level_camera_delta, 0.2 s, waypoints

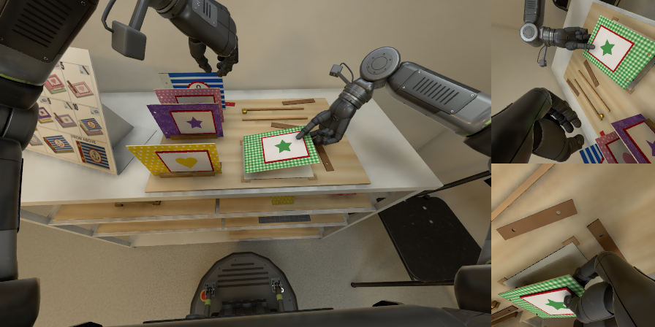R 156 336 321, -89 27 -37, 31 95 -6, 0, tips 14 40 123, 24 52 126, 7 54 125, -10 43 56, -22 42 51. L -67 175 372, -18 82 54, -98 -16 -9, 9, tips 15 -35 124, 21 -59 126, 4 -59 125, -12 -60 122, -28 -62 109. Base. Head -3 47. Camera 1270, 1 82 57, 100 -1 0

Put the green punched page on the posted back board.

R500502500t506533482i495480489m498483490r500499500l500500500 L500500500500500500501t500500500i500501499m500500500r500500500l500500500 B500500500
